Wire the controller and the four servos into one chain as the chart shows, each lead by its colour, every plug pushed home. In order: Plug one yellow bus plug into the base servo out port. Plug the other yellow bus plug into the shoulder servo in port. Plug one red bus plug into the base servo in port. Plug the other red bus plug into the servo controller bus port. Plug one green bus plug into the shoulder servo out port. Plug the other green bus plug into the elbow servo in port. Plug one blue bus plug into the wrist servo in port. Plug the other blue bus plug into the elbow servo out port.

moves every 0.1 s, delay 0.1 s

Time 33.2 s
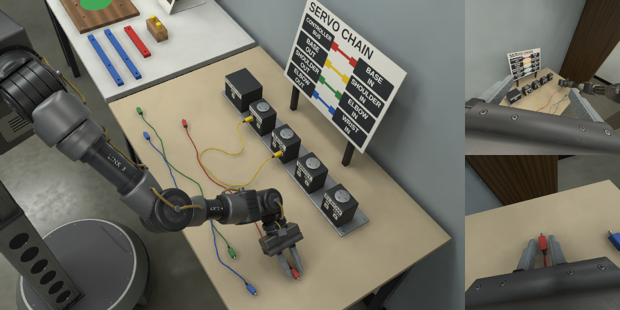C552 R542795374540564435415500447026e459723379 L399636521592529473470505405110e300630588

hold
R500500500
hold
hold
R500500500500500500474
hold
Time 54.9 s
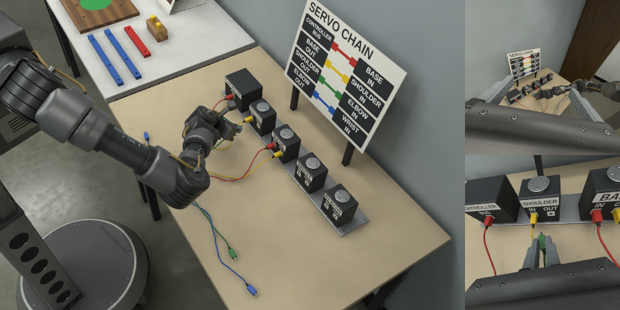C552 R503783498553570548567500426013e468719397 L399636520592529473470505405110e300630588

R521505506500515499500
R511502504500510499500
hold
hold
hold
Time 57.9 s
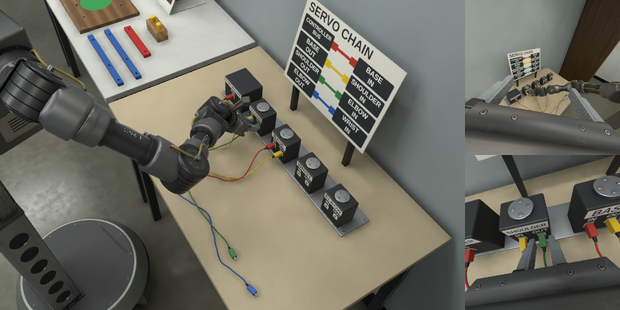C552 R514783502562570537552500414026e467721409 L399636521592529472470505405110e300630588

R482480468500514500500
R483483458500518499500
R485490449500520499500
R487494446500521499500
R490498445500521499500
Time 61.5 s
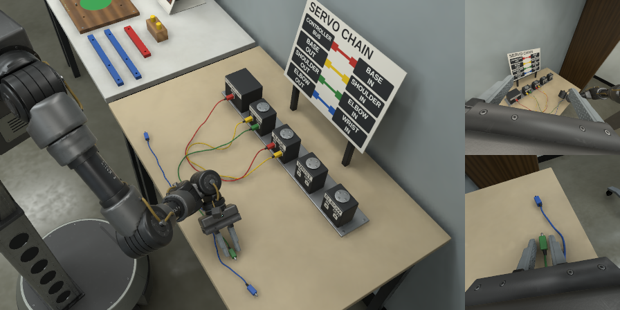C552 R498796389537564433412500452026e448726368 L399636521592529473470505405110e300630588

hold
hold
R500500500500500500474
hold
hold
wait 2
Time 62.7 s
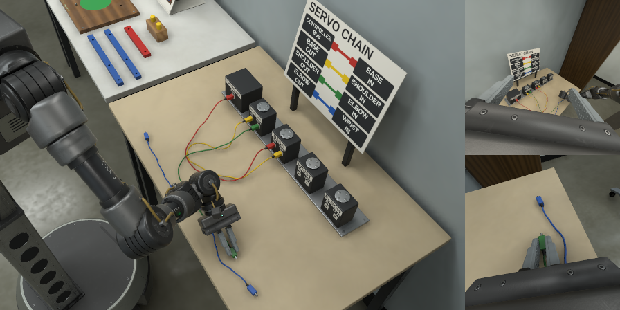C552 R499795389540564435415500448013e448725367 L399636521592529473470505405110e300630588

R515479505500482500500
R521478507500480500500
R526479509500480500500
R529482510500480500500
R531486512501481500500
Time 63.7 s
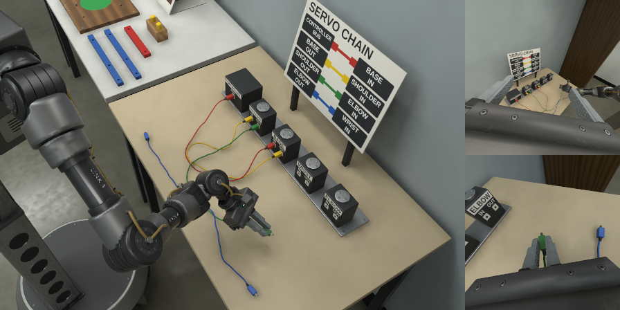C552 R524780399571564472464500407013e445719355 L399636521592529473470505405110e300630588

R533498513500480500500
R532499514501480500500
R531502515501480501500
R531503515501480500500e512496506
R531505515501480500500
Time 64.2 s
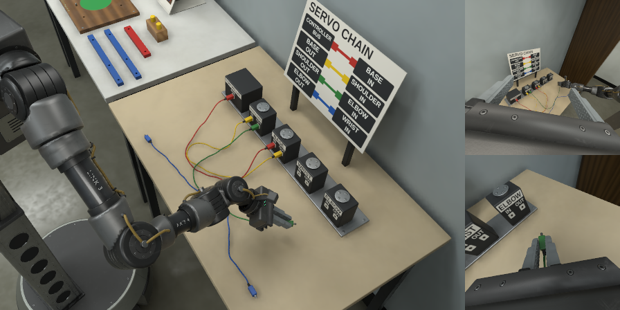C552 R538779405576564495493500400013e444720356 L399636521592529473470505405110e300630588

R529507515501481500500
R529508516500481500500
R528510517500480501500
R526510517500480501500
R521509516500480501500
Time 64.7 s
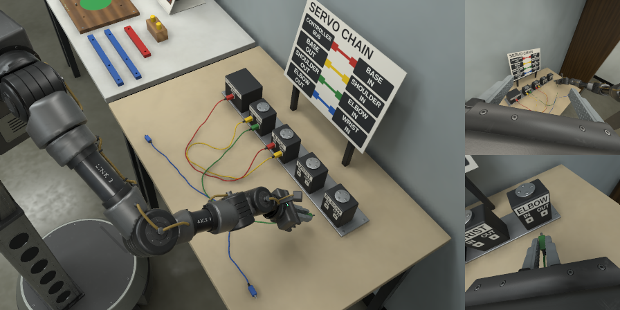C552 R555783414573564523530500405013e453717362 L399636521592529473470505405110e300630588

R515506513500483500500
R510503508500486500500
R505501505500491500500
hold
R500500501
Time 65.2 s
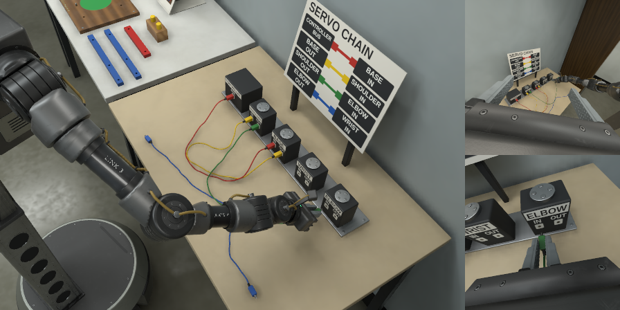C552 R560785419566564539552500414013e462714370 L399636521592529473470505405110e300630588

hold
hold
R504499503
R508499505
R509499506
R508500505
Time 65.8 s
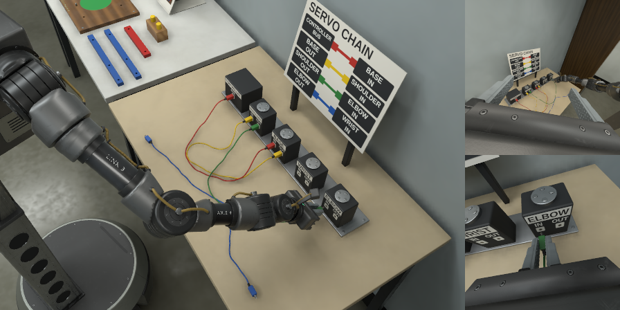C552 R562785420565564540552500415013e463714372 L399636520592529473470505405110e300630588

R508500505
R509499505
R511500506
R513500507
R512500507501500499500
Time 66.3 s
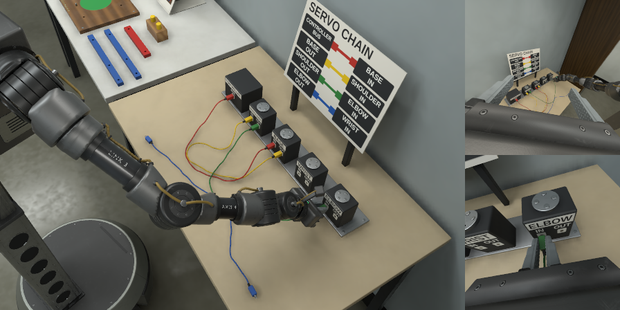C552 R565785422564565540552500415013e466714377 L398636520592529472470506405110e300630588

hold
R504500502
R500500500 L503501501
R499499500
R499499500
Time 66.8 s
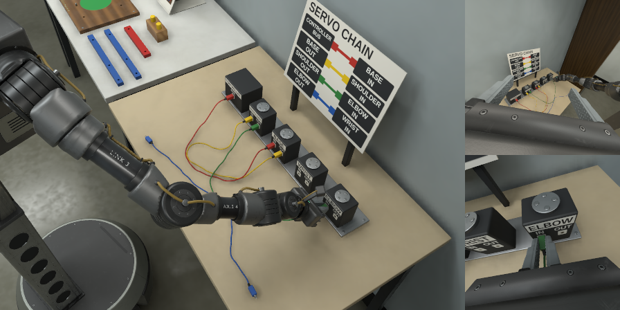C552 R566785423565565540552500415013e466714378 L399636521592529473470505405110e300630588

R499499500
hold
hold
R499499500500500500513
hold
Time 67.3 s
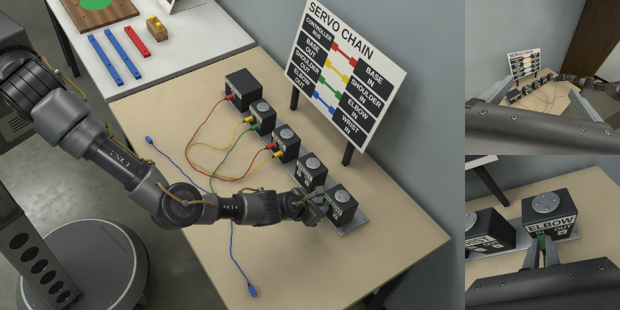C552 R566785423565565540552500415013e466714377 L399636521592529473470505405110e299630588

hold
hold
R498498499
R496494497
R489487496500498500500
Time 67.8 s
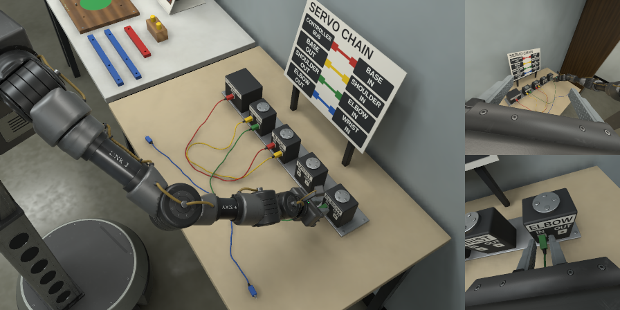C552 R565785422565565540552500415026e466714376 L399636521592529473470505405110e299630588

R478479496500495499500e487491466
R465477503500491499500e483488460
R453481511500487500500e482485460
R447487519501484500500e485485466
R446493524501483500500e486487473
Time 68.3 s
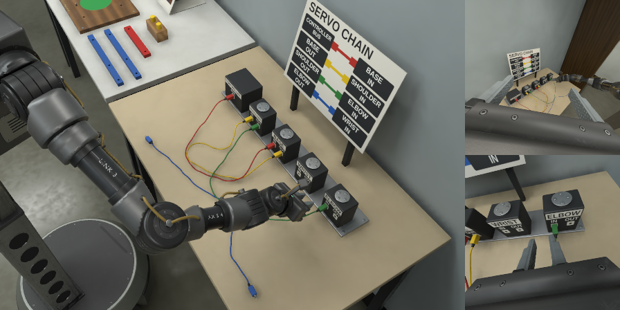C552 R549776424559564548563500422026e460709360 L399636520592529472470506405110e300630588

R447496527500483500500e489491480 L501500501
R447498529500483500500
R446500530500483501500
R447500530501483501500
R448500531501484500500
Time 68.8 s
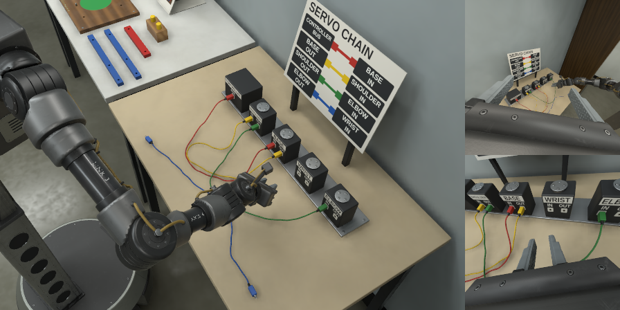C552 R525774435545564562581500441026e454704350 L399636521592529472470505405110e299631588

R448501531500484500500
R447502532500483500500
R449502531500483500500
R448503531501483500500e497511506
R448503532500483501500e497513509
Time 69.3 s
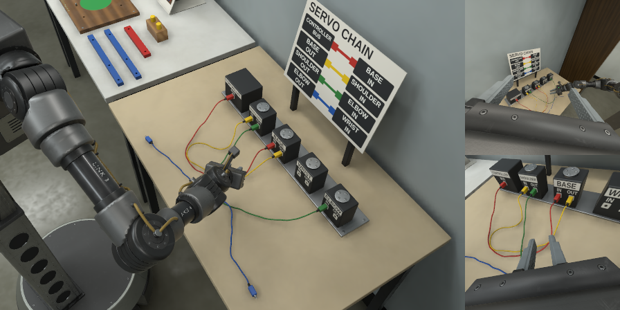C552 R496775452524564573595499469026e453705350 L399636521592529473470505405110e300630588

R448504531500483501500
R449503532500483500500
R449504531500484500500
R449504532500484500500
R450505531500484501500
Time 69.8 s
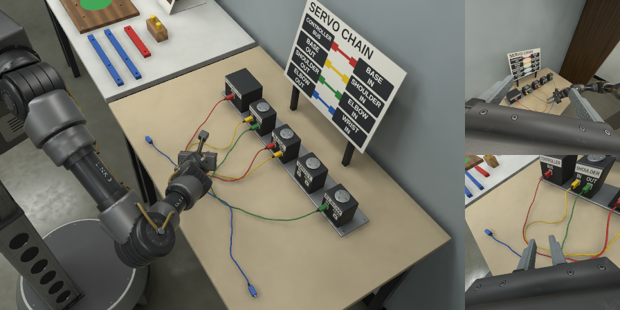C552 R470777467503564576600500496026e452712355 L399636521592529473470505405110e300630588

R449506531500483501500
R450506531500483500500
R450507531500483500500
R451508531500484500500
R451509530500484501500
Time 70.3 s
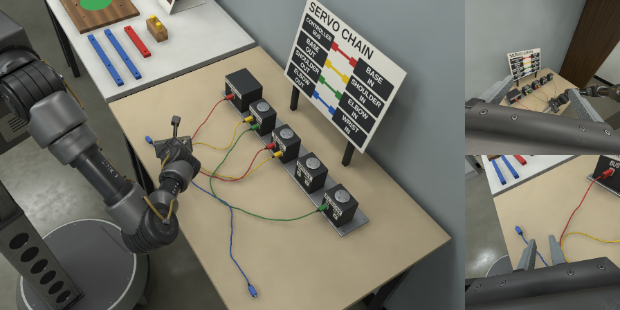C552 R447780481483564575598500522026e452723368 L399636521592529473470505405110e300630588

R454511528500484500500e495523536
R461512524500484500500e496519535
R470512518500485500500
R482511511500488501500
R492508504500492500500
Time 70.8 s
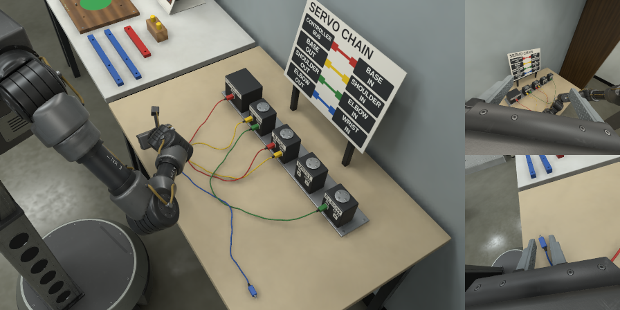C552 R426785493464564568588500548026e450732385 L399636521592529473470505405110e300630588

R497504501
hold
hold
hold
R498509504500493500500
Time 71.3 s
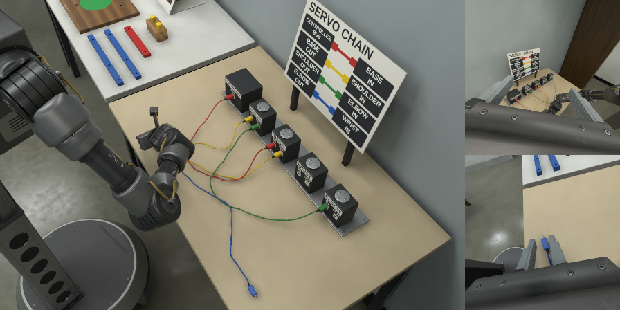C552 R424787495459564565584500554026e450733388 L399636521592529473470505405110e300630588

R496517507499487500500
R497519506499488501500
R499516502
R500511499500499500500
R499507499
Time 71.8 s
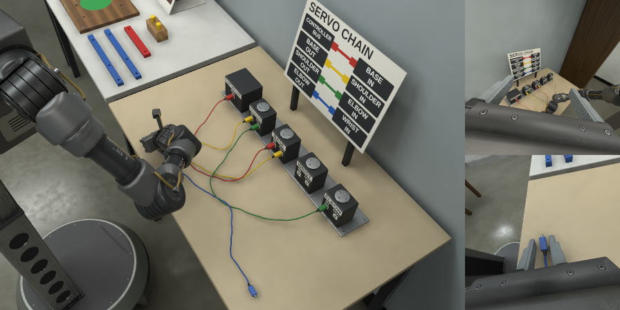C552 R423795497450564558576501565026e452734396 L399636521592529473470505405110e300630588

hold
hold
R501500501
hold
hold
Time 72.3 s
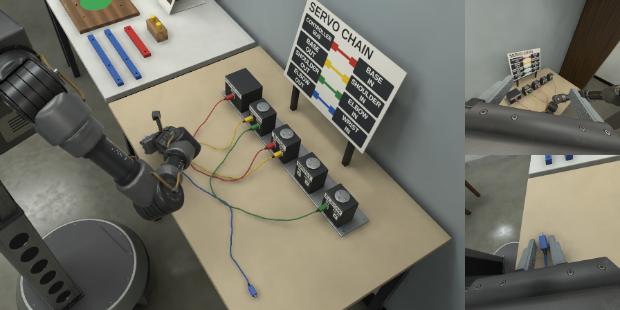C552 R423796496451564559577500564026e452734397 L399636521592529473470505405110e300630588

R500500499500500500474
hold
R500500500
hold
R501497500500502500500 L500500500
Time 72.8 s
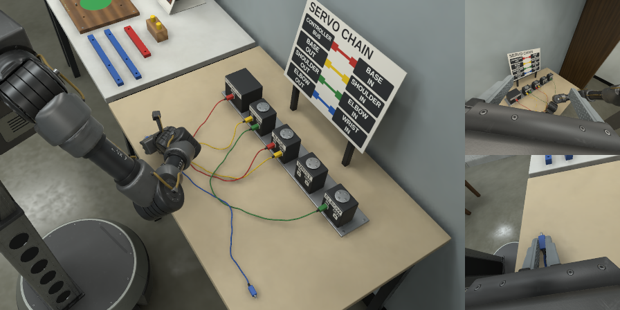C552 R423796496451564558577500564013e452734397 L399636521592529473470505405110e300630588

R504492499500506500500
R512486495500511500500
R522481489500516500500
R535478483501520500500
R544479478501521500500
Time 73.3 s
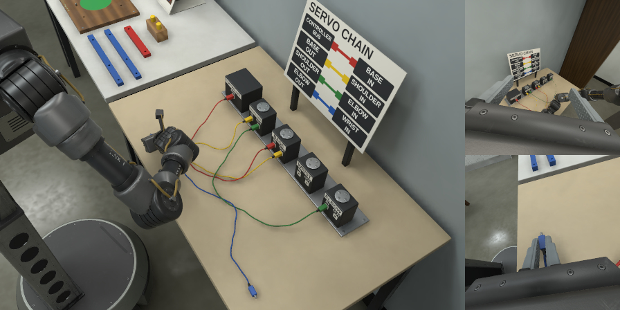C552 R429790494461565566586500550013e451733389 L399636521592529472470505405110e300630588

R550482474501521500500e499484460
R553486473500520500500e499483463
R554489472500521500500
R554490472500521500500
R553492472500520499500
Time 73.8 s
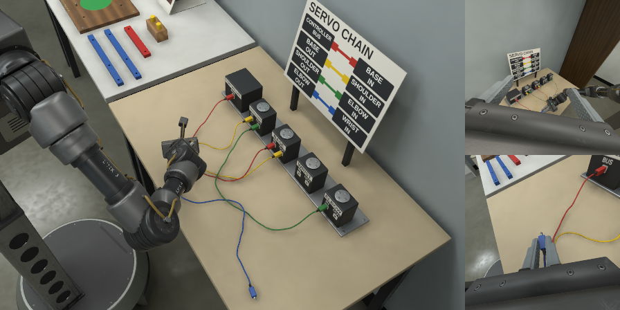C552 R455782481487564575599501516013e452724370 L399636521592529472470505405110e300630588

R555493471500521499500
R555495471500521500500
R555496471500521500500
R555497472500520499500e496493488
R555499473500521499500
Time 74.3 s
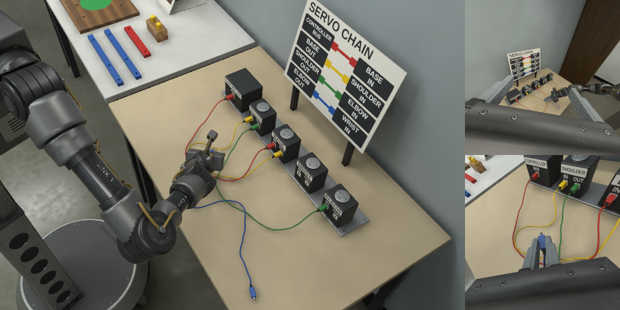C552 R483779467514564575598501481013e452716359 L399636521592529472470505405110e300630588

R555500473500521500500
R556500473500521500500
R557502473500521500500
R557504474499521500500
R557506477499521500500
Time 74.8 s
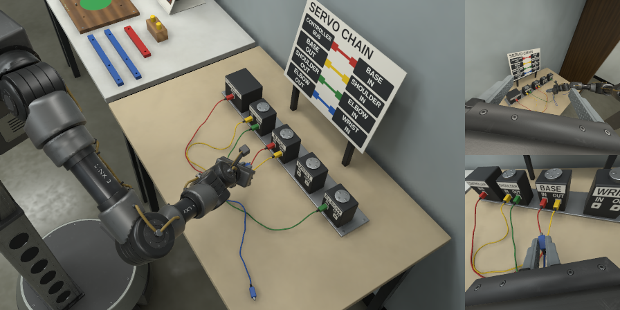C552 R511779454540564566585501448013e451715357 L399636521592529473470505405110e300630588

R558508480500521499500
R553511487500521499500e503519527
R547512495499521500500e503522534
R536510502499519500500
R523506505499515500500
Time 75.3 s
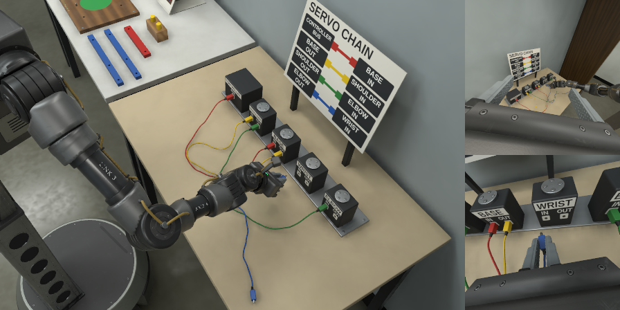C552 R538784448560564547562500421013e453721368 L399636520592529473470505405110e300630588

R512503505500509500500
R504501503500504500500
hold
hold
R500500501500500500500
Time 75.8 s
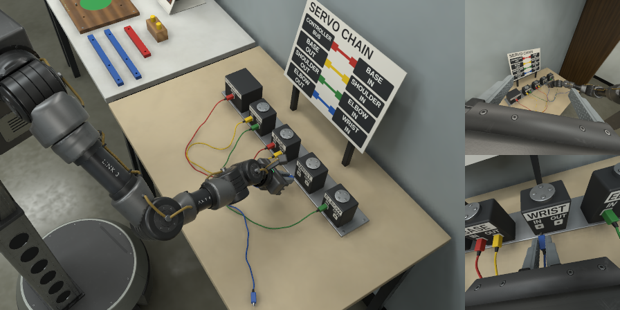C552 R542785449565565540552500415013e454725376 L399636521592529473470505405110e300630588

hold
R503499503
R506499505
R508499506
R508500505
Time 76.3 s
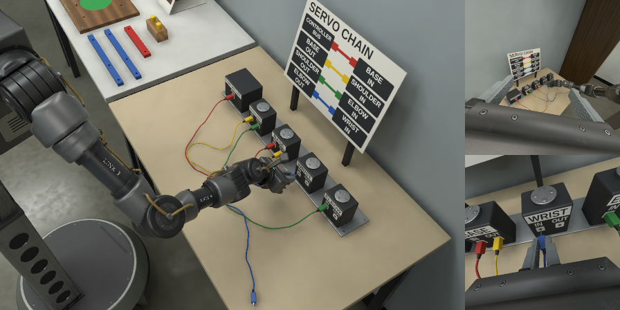C552 R544785450565565540552500415013e455725377 L399636521592529473470505405110e300630588

R509499505
R509499505
R511500507
R512500507
R512500507
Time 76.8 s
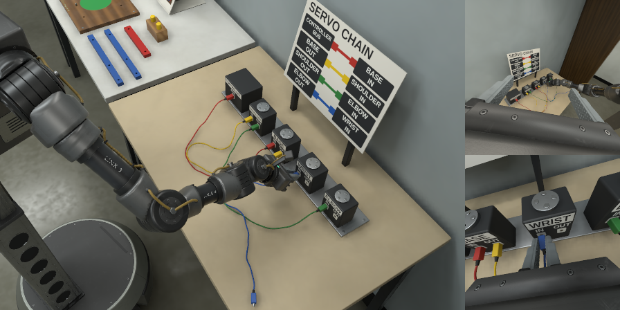C552 R547785452565565540552500415013e457725381 L398636520592529472470506405110e300630588

L503501502
R504500503
R499500500
hold
R499499500
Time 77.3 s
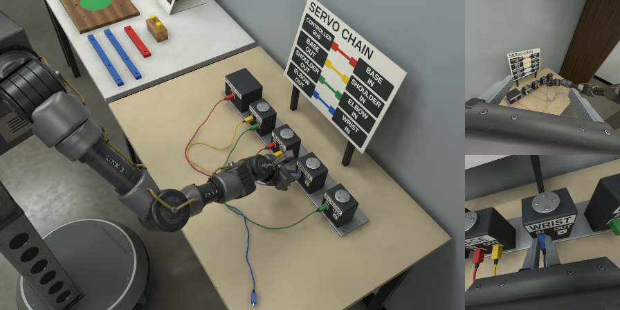C552 R547785452565565539552500415013e457725381 L399636521592529473470505405110e299630588

R499499500
hold
hold
R499499501501500499513 L500500500
hold
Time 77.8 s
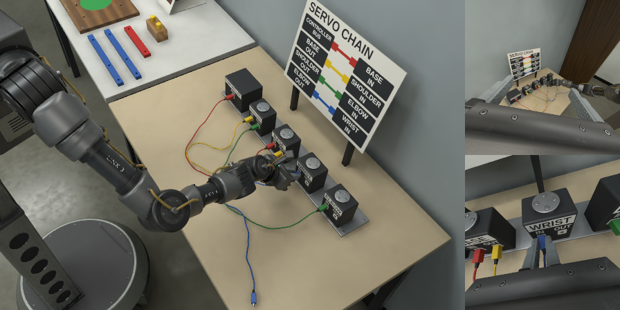C552 R547785452565565540552500415013e457725381 L399636521592529473470505405110e299630588

R499499500
hold
R499499499
R498497498
R495492496500502500500
